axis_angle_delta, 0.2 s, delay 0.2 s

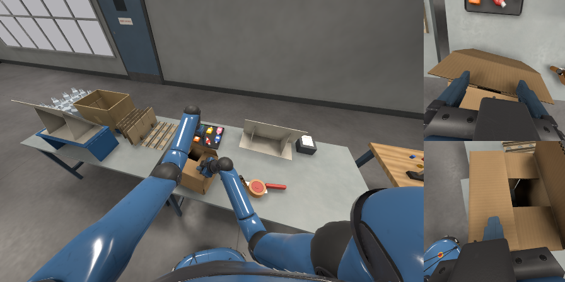R 543 -11 218, 46 51 -73, 84 -51 18, 0. L 693 -13 297, 12 -2 -99, -51 -86 -5, 94. Base. Head -9 47. Camera 104 -12 911, 67 -11 -73, -16 -99 0

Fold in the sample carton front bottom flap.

right position: 0.2 0.0 -0.4; rotation: -0.28 0.95 0.16 0.6
left position: -3.5 1.9 -4.8; rotation: -0.73 0.68 -0.11 2.9
base: 0.0 0.0 0.0
